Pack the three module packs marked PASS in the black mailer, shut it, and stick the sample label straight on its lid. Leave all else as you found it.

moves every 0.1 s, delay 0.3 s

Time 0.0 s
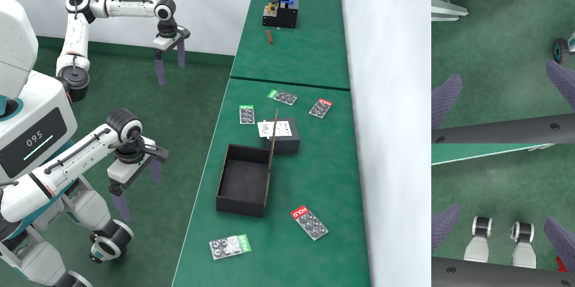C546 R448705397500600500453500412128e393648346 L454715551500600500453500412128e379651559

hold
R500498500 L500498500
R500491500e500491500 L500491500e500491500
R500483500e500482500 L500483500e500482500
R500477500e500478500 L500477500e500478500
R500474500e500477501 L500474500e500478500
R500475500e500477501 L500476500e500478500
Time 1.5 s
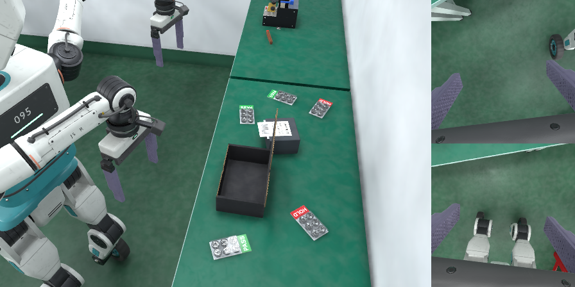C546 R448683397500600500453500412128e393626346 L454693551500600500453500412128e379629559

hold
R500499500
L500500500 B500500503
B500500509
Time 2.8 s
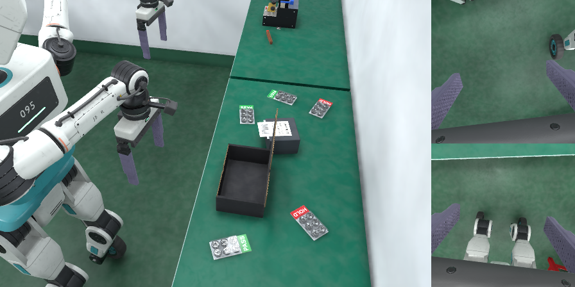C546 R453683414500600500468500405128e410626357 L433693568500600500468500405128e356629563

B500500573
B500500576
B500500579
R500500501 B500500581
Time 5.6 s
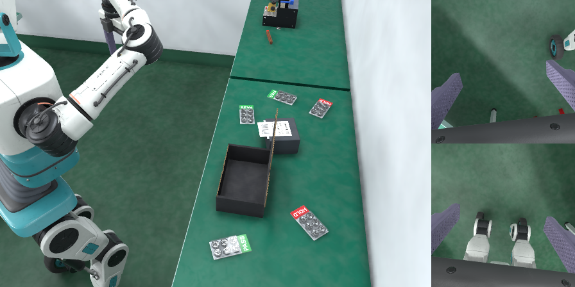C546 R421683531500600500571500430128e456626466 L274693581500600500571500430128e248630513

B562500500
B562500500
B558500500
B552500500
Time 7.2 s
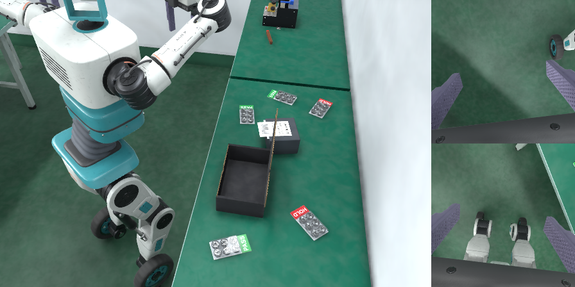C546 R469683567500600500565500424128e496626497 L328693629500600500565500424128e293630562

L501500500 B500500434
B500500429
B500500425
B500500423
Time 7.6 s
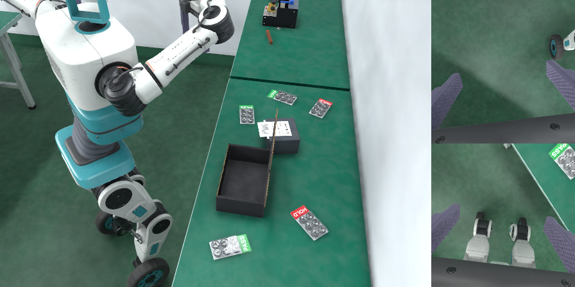C546 R483683551500600500550500413128e497626478 L355693639500600500550500413128e309629580

R500500499 B500500421
B500500420
B500500421
B500500423
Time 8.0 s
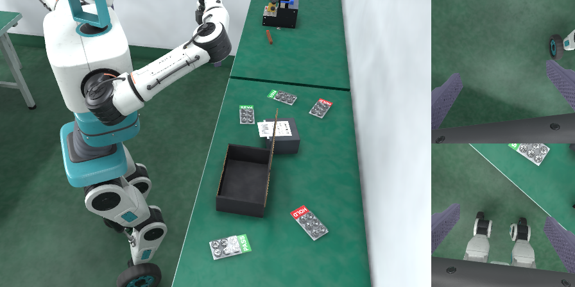C546 R496683528500600500528500404128e492626454 L392693643500600500528500404128e333629597

B500500426
B500500430
B500500434
B500500440
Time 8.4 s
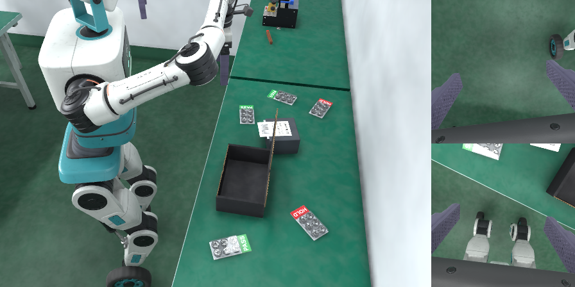C546 R502683506500600500507500400128e481626431 L425693640500600500507500400128e361629608

R500500501 B500500447
B500500455
B500500463
L499500501 B500500471
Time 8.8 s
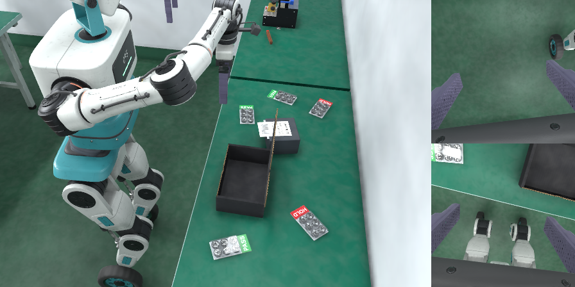C546 R504683484500600500488500401128e469626416 L455693631500600500488500401128e385629612

B500500480
B500500490
R500500501 L499500501
hold
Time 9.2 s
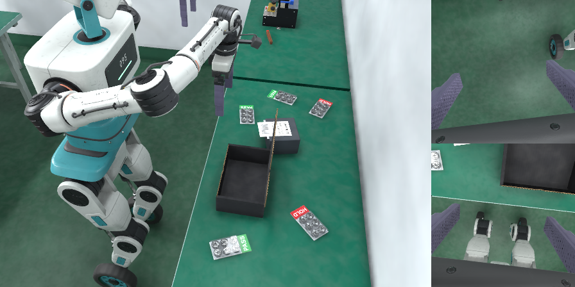C546 R503683473500600500477500403128e462626409 L470693624500600500477500403128e396629612

hold
hold
hold
L501501499
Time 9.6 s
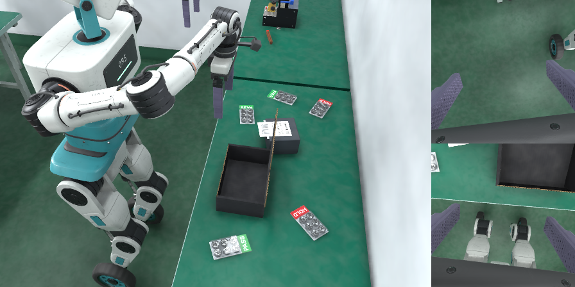C546 R503683472500600500476500403128e462626409 L471693623500600500476500403128e396629612

L504504498500502500500
L509507495499505501500
L514511492498507501500e516510508
L519514489498509501500e520515510
L523517486498511501500e525516510
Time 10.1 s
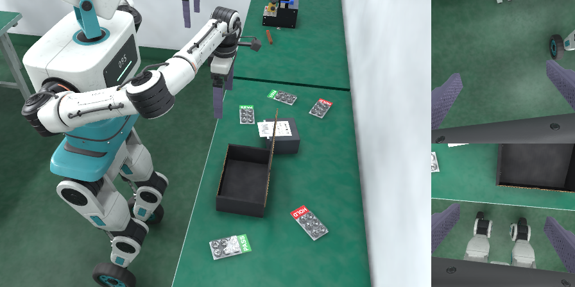C546 R503683472500600500476500403128e462626409 L472694623500600500474500403128e398630613

L526519481498513501500e529517509
L530521476498515501500e534518508
L533522472499516501500e538521507
L535522468498518501500e543522504
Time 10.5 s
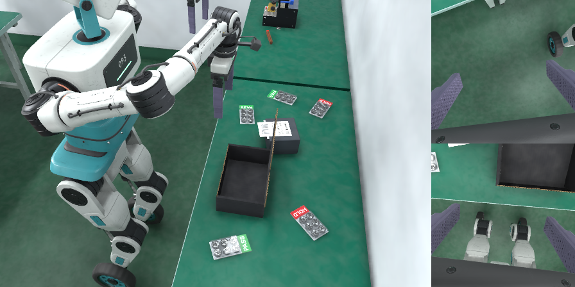C546 R503683472500600500476500403128e462626409 L481701617498600497460496408128e409637617

L536522463498519500500e544524501
L536521458499520500500
L536519454499521499500
L534518450499521499500
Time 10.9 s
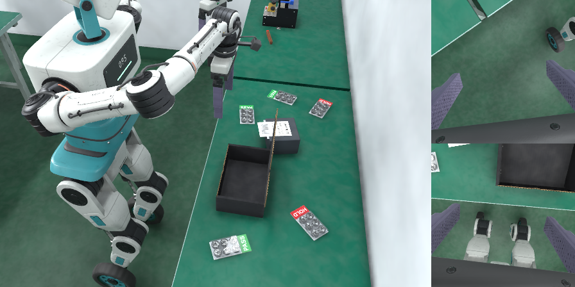C546 R503684472500600500476500403128e462626409 L496711604494600495438492422128e428647619

L532516448499521498500
L529513447500520498500e545516481
L526510446500520498500
L523507446500520497500
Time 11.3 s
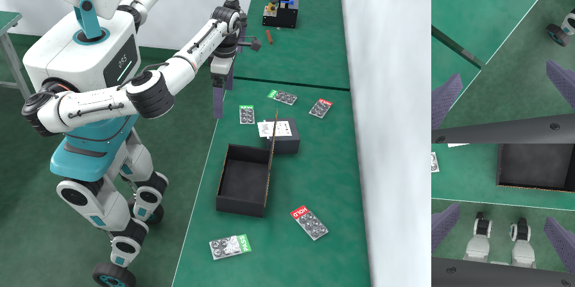C546 R503683472500600500476500403128e462626409 L511719583493600495416492446128e449657614

L519507449500518497500
L516504453501516497500
L512502457501514497500
L509501462500512497500
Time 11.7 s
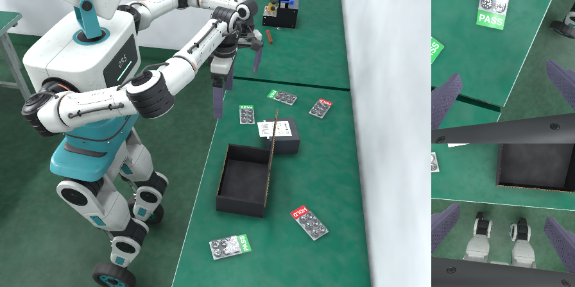C546 R503683472500600500476500403128e462626409 L523724557495600498403495477128e467663604

L507501469500510497500
L505501476500508498500
L503500484500506499500
L501500492
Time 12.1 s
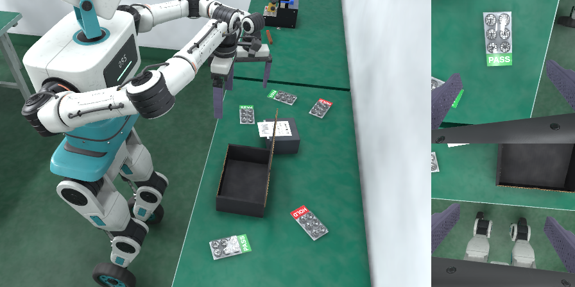C546 R503683472500600500476500403128e462626409 L528724540499600500400499496128e477666594

L500500497
L500500499
hold
hold
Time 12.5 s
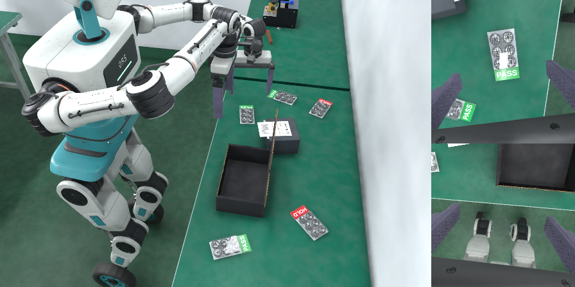C546 R503683472500600500476500403128e462626409 L529724535500600500400500502128e479666591

L499509501500500500460
L499520501500500500460
L498534501500501499460
L498545501500501499464e495510503
L498546501e497511500
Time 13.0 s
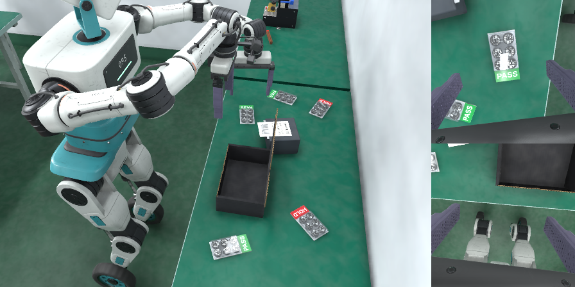C546 R503683472500600500476500403128e462626409 L528727535500600500400500502126e479668591

L500538501
L500526500
L500515500500500500469
L500507500
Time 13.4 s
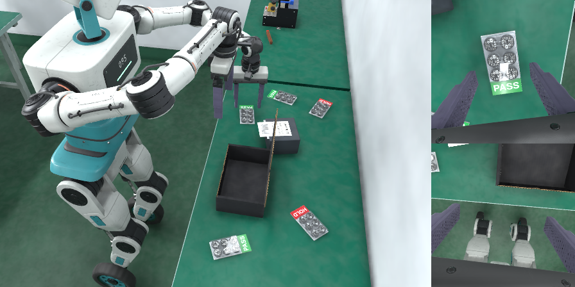C546 R503683472500600500476500403128e462626409 L528745535500600500400500503079e478673591

hold
hold
hold
hold
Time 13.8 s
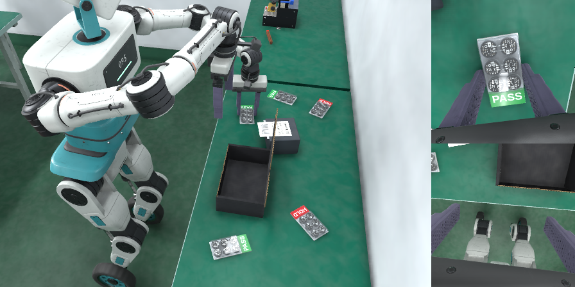C546 R503683472500600500476500403128e462626409 L528751536500600500400500503055e477675590

R500499494500498500500 L500495500500500499490
R500497485500495500500 L500487500
R500494473500491500500 L499475499500499500500
R499492462500487500500 L497467497
R499491452500483500500 L490466491500496501500
R499490446500481501500e483501463 L482469484500492500500
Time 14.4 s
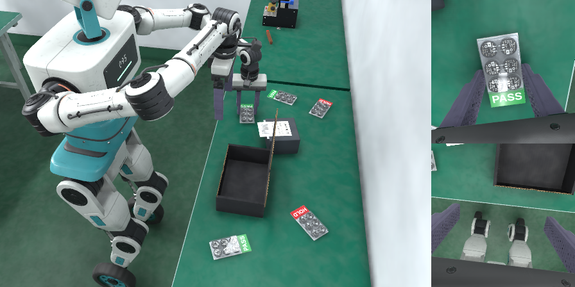C546 R503683467500600500482500402128e461627404 L528747536501600500400501503055e477673591

R500490444500481501500e481500465 L474474474500488500500
R499489444499481500500 L471477465500483501500
R499489444499480500500e479500470 L474480457500478501500
R500490445499480500500e477495474 L479482452500474501500
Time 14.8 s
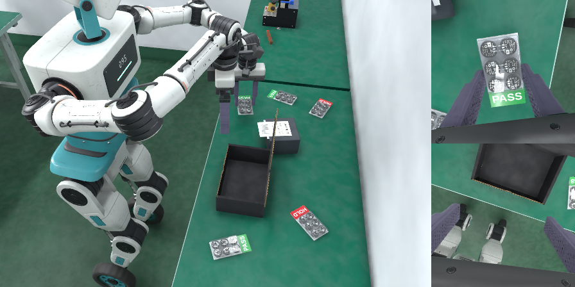C546 R503678446500600501508501400128e454627388 L522733530501600500400501493054e478670591

R500491450499483500500e480496479 L487483450500471501500
R499492458499486500500e483496485 L497483450500469501500e522495456
R500495471499490500500e487493491 L505485449499469500500e522485455
R500497482499494500500e492495496 L510488448499470500500e517485452
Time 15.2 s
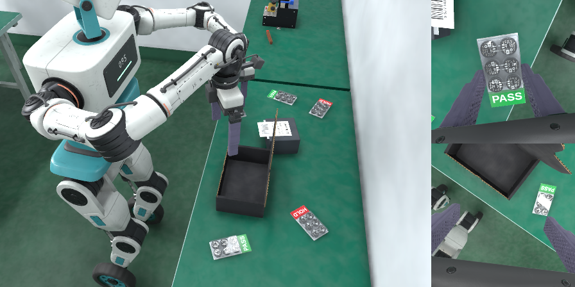C546 R503674421500600500537500407128e444627375 L512724511501600501409501459054e487670578

R500498492500497500500e497498498 L513494446499471500500e514493448
L513502445500474499500e509497445
L514509446500477499500
L514513448499479499500
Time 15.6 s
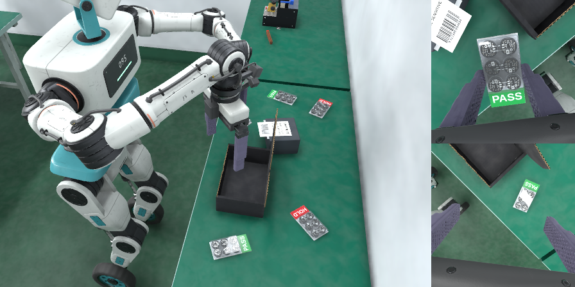C546 R502672410500600500549500413128e440625372 L515718485499600501441500419054e496665555

L514515453499481499500
L514514460499484498500
L511511472499489498500
L508507484499494499500
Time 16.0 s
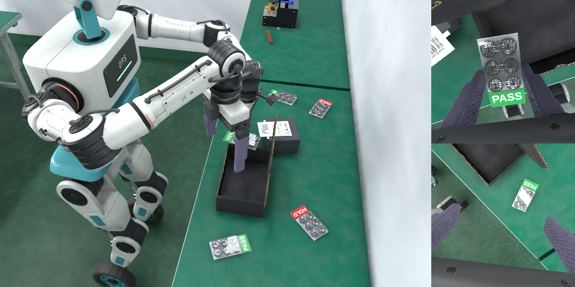C546 R502672410500600500549500413128e440625373 L520722465499600501467501406054e496665531

L505504493
hold
hold
hold
